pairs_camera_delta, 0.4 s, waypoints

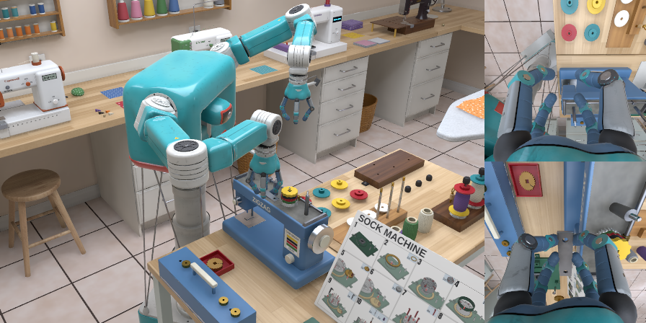R 64 86 1454, 0 88 48, 99 6 -12, 27, tips 0 -20 122, 20 0 122, 0 20 123, -19 0 123. L 184 -150 1699, 1 87 49, 99 6 -12, 41, tips 0 27 123, 28 0 124, 0 -27 123, -28 0 123. Base. Camera 1058, 0 -87 -49

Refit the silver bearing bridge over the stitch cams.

R: position x=+45 y=-45 z=+46 rotation rx=+0.1 ry=-0.5 rz=-0.6 grip=-15 thumb thumb_x=+0 thumb_y=+9 thumb_z=-4 index index_x=-14 index_y=+0 index_z=-6 middle middle_x=+0 middle_y=-15 middle_z=-7 ring ring_x=+17 ring_y=+0 ring_z=-8 | L: position x=+0 y=+0 z=+0 rotation rx=+0.0 ry=-0.2 rz=-0.3 grip=+1 thumb thumb_x=+0 thumb_y=+1 thumb_z=+0 index index_x=+0 index_y=+0 index_z=+0 middle middle_x=+0 middle_y=+0 middle_z=+0 ring ring_x=+0 ring_y=+0 ring_z=+0 | base forward=+0 left=+0 turn_left=+0.0
